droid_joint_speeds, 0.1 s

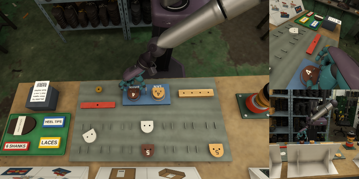R joints -32 64 -59 126 141 21 -39, 451 -208 948, 38 3 -92, 6 -100 -1, 39, tips 15 10 115, 15 84 116, 7 43 74, -10 41 64, -22 39 58. Torso joints 789. Base. Camera 743 -155 1634, -39 -6 -92, 0 100 -7

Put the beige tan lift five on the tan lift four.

[0.00, -0.49, -0.06, 0.03, -0.40, -0.29, 0.02, 0.59, 0.000, 0.000, 0.000, 0.000, 0.000, 0.000, 0.000, 0.000, 0.000, 0.000, 0.000, 0.000, 0.000, 0.000, 0.000, -0.001, 0.000, 0.000, 0.00]
